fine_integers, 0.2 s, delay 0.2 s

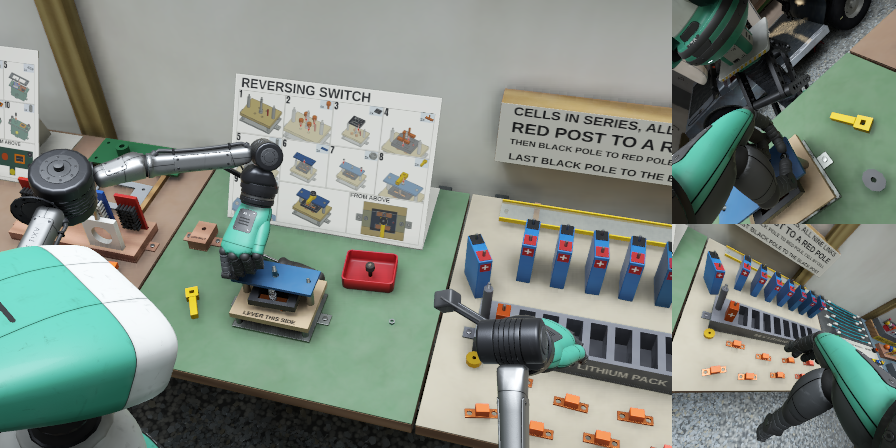R 534 -309 1068, 0 0 -100, 100 0 0, 96, tips 15 -12 123, 21 106 124, 4 106 125, -13 107 122, -28 104 102. L 473 231 946, 0 0 -100, 94 33 0, 3, tips 18 -34 106, 19 -57 108, 6 -45 63, -10 -43 56, -22 -42 51. Base. Camera -41 -550 1926, 50 52 -69, 68 -73 -5
53445,-30895,106838,-22205,-22204,9,9600,1494,-1202,12307,2112,10564,12424,394,10633,12532,-1255,10668,12163,-2816,10436,10223,47345,23082,94650,-18208,-25588,-18,253,1785,-3366,10621,1899,-5694,10774,629,-4545,6271,-986,-4342,5566,-2160,-4157,5087,0,0,0

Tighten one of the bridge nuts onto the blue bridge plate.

53477,-30848,106874,-22212,-22209,9,9600,1492,-1201,12307,2112,10562,12425,393,10631,12533,-1256,10666,12163,-2816,10434,10224,47489,23122,94648,-5340,-30871,79,644,1786,-3164,10609,1795,-6166,10769,629,-4445,6571,-986,-4242,5766,-2074,-4081,5147,2,10,5
